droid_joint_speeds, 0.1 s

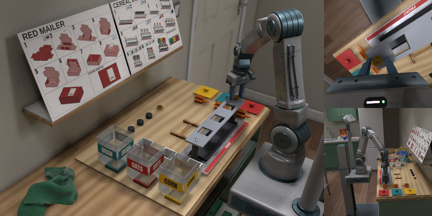R joints 9 14 -33 122 10 47 159, 369 -245 159, 0 0 -100, 45 89 0, 41. Torso joints 481. Base. Camera -115 1111 967, 46 -71 -54, -82 -57 4

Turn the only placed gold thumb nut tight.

[0.30, -0.04, 0.34, 0.00, -0.11, -0.01, -1.93, 0.63, 0.000, 0.000, 0.000, 0.00]
